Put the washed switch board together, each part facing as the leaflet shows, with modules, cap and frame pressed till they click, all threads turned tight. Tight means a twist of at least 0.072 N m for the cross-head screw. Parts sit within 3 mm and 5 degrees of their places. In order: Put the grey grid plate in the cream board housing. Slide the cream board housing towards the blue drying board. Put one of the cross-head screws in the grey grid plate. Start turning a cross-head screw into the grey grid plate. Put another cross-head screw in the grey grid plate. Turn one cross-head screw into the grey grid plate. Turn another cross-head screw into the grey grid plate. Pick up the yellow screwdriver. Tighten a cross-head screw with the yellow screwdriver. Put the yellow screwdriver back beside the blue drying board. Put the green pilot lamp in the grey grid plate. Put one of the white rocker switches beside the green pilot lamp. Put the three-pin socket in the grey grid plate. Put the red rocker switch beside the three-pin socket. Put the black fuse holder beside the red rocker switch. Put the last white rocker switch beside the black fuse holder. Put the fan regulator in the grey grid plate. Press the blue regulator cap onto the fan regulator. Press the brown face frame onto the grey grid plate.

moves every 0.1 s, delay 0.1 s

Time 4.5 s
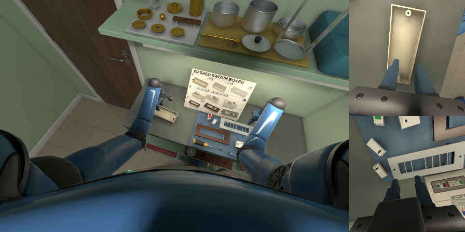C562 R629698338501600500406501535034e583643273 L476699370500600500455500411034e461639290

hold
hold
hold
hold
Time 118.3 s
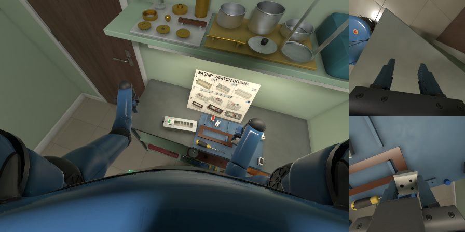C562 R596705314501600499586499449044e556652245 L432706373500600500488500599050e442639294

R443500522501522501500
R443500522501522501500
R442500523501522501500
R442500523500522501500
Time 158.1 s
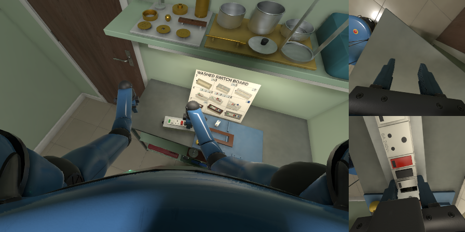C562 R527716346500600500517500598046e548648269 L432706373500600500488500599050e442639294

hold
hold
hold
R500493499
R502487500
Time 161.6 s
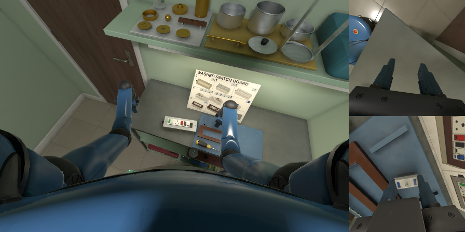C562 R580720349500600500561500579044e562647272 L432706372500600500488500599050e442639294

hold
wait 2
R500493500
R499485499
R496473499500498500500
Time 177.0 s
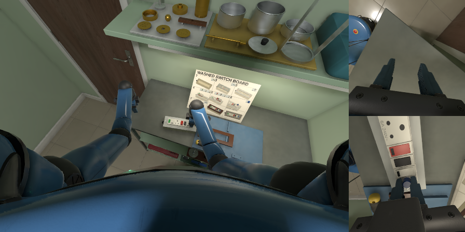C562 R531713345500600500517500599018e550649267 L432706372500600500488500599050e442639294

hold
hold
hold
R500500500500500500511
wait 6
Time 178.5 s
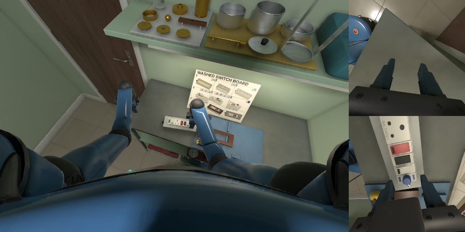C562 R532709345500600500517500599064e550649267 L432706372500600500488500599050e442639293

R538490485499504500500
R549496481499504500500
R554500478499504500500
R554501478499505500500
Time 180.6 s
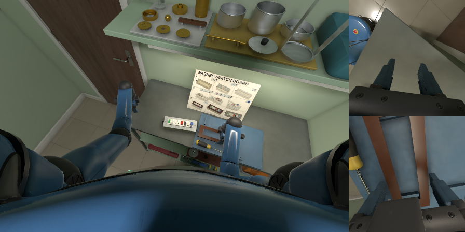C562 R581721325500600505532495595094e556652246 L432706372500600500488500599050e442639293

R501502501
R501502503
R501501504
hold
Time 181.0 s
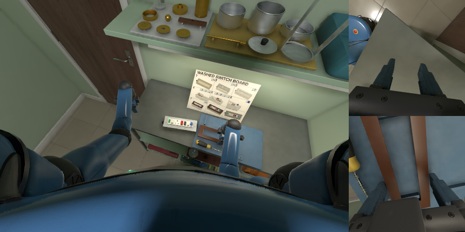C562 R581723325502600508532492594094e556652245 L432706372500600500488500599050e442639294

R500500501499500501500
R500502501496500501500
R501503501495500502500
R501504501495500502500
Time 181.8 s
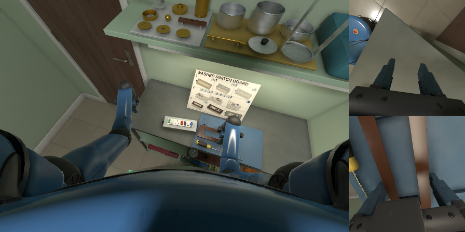C562 R581724326498600498532503595094e558652252 L432706372500600500488500599050e442639294

R500500501500500500487
hold
hold
R501500501501500500500
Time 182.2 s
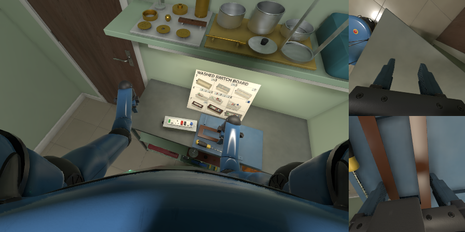C562 R581724326498600497532503595092e558652252 L432706373500600500488500599050e442639294

hold
hold
R500494501
R500487501
R501475501
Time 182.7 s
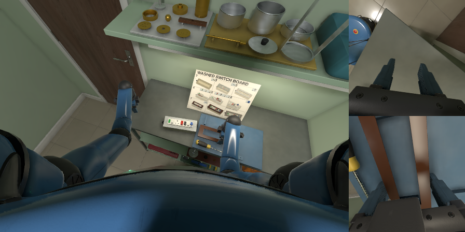C562 R581723326498600498532503595092e558652252 L432706372500600500488500599050e442639294

R497466501
R483466505500499500500
R467473510500498500500
R455485515500497500500
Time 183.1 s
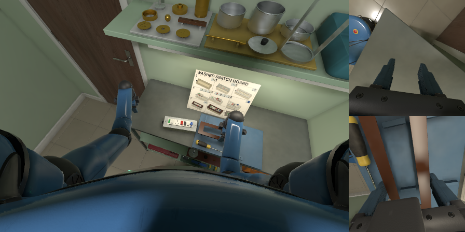C562 R578711327499600498532502595092e557652251 L432706372500600500488500599050e442639294

R448496518500496500500
R446500519500496500500
R445500519501496501500
R445500519501496501500
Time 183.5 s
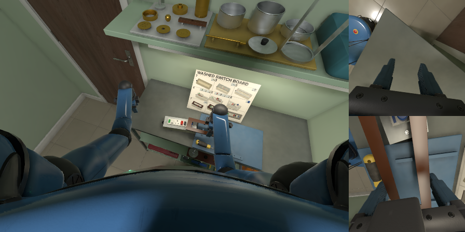C562 R556707334500600498527501596092e556651255 L432706372500600500488500599050e442639294

R446500518501496501500
R449500517501496500500
R454500515500496500500
R463500512500497501500
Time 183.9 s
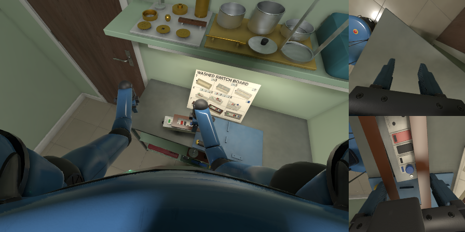C562 R533707342501600500521500598092e551650265 L432706372500600500488500599050e442639294

R472501510
R482502506500499500500
R490502503500499500500
R496502501
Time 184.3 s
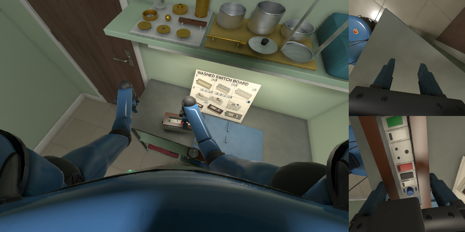C562 R520707347501600499518500598092e546647271 L432706372500600500488500599050e442639293

R499500500
hold
hold
R501504500501500502500
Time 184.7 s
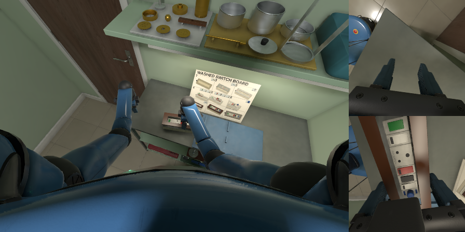C562 R519708347500600500517500599092e545647272 L432706372500600500488500599050e442639294

R501508499502500503500
R501511498
R501513498501499501500
R501511499
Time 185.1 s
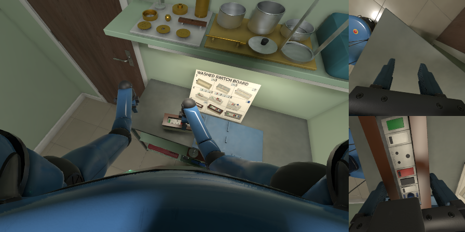C562 R519713347497600502517499599092e546648270 L432706372500600500488500599050e442639294

R500508499
R500505500
R500503500
R499502500
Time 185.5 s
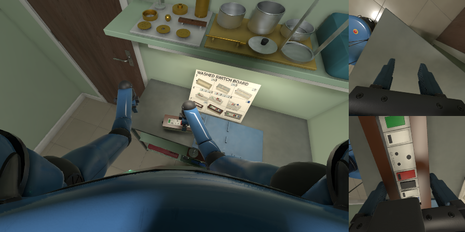C562 R519715346497600502516499599092e547648270 L432706372500600500488500599050e442639293

R498500500
R498499500
R498500501
R499501501500500499500
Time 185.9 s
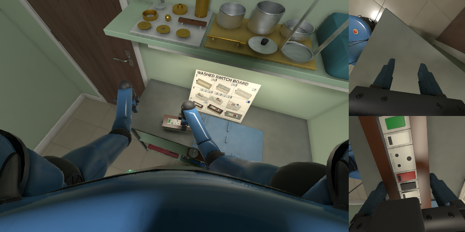C562 R519716347497600502516499599092e546648270 L432706372500600500488500599050e442639294

R499501501500501498500
R500500501
R500500502499500499500
R500501502498500500500
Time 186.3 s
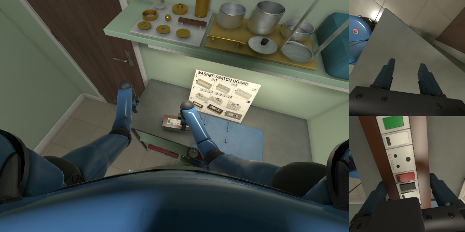C562 R519716347499600501517499599092e546647271 L432706372500600500488500599050e442639293

R501501501497500501500
R501502500496500501500
R501502500496500501500
R500501500
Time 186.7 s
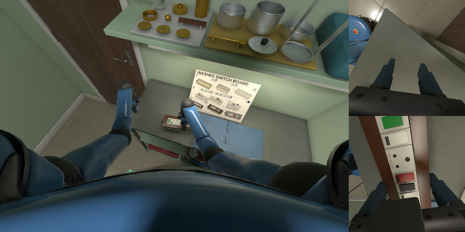C562 R519717347498600496517505598092e545646275 L432706372500600500488500599050e442639294

R500500500499500500500
hold
hold
R500503499
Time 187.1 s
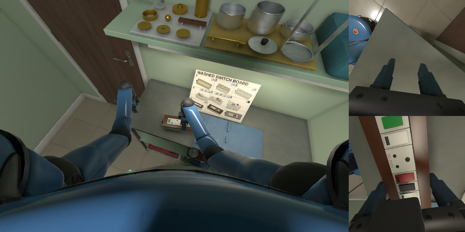C562 R519717348498600495517505598092e545646276 L432706373500600500488500599050e442639294

R500506499
R500508499
R500510499
R500511499
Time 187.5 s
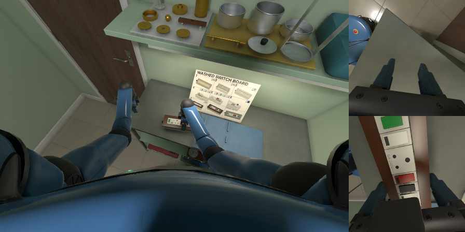C562 R519718349498600496517504599092e545646277 L432706373500600500488500599050e442639295

hold
R500506499
R500501499
R500500499
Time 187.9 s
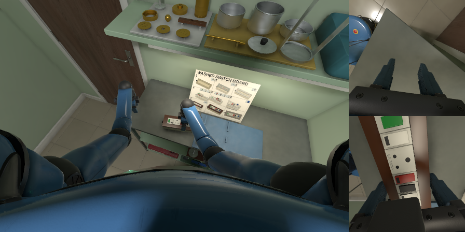C562 R519718348499600496517504599092e545646276 L432706373500600500488500599050e442639294

hold
R500501499
hold
R500501499499500500510
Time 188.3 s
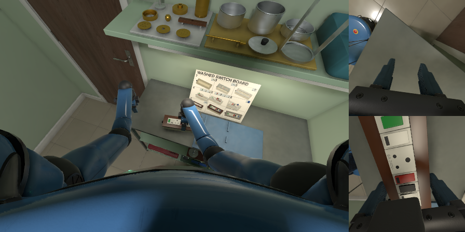C562 R519717348498600495517505598092e545646276 L432706373500600500488500599050e442639294

hold
hold
hold
hold
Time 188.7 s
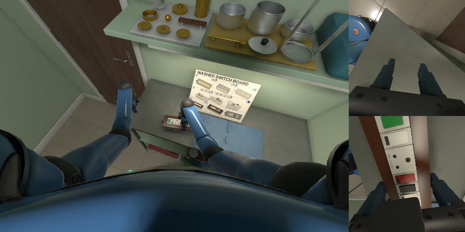C562 R519718347498600495517506598094e545646275 L432706372500600500488500599050e442639293

hold
hold
hold
R500495500
R500489500
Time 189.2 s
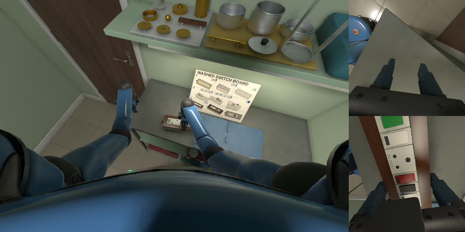C562 R519718347498600494517506598094e545646276 L432706372500600500488500599050e442639293

R500480499
R503474497
R516474488
R530477478
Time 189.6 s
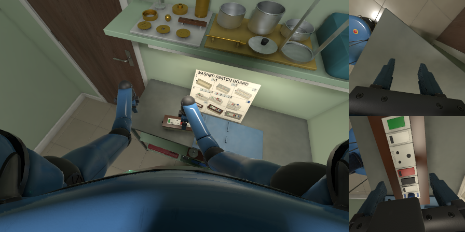C562 R519710347498600494517506598094e545646274 L432706372500600500488500599050e442639293

R540484470
R545490467
R543493468
R538493472
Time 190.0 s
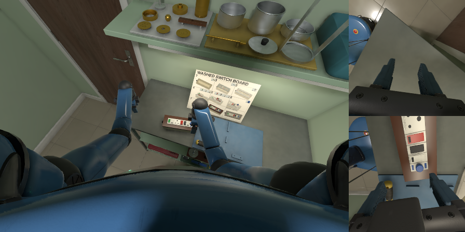C562 R535702335498600495517506598094e552651260 L432706372500600500488500599050e442638294

R530495477
R523496482
R516497488
R510499493
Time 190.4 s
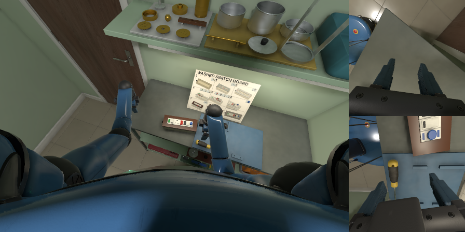C562 R549699325498600495517506598094e555652249 L432706373500600500488500599050e442639294

R505500497
R502500499
hold
hold
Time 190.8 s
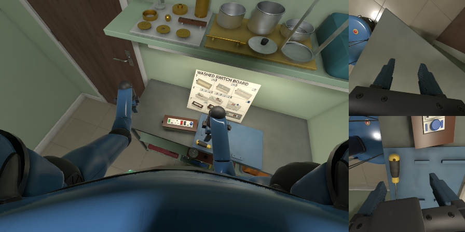C562 R552699323498600494517506598094e555652247 L432706372500600500488500599050e442639294

hold
hold
hold
hold
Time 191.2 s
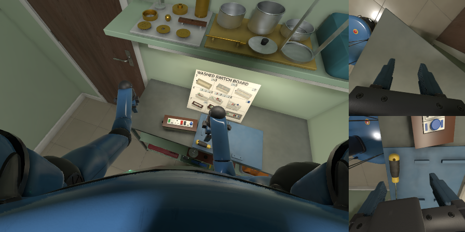C562 R552699323498600494517506598094e555652247 L432706372500600500488500599050e442639294

hold
hold
hold
hold
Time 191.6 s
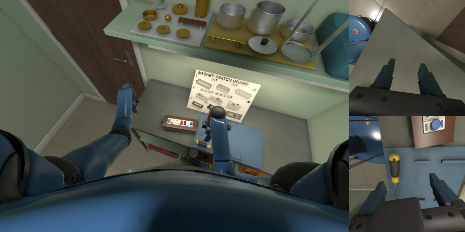C562 R552699323498600494517506598094e555652247 L432706372500600500488500599050e442639294

done
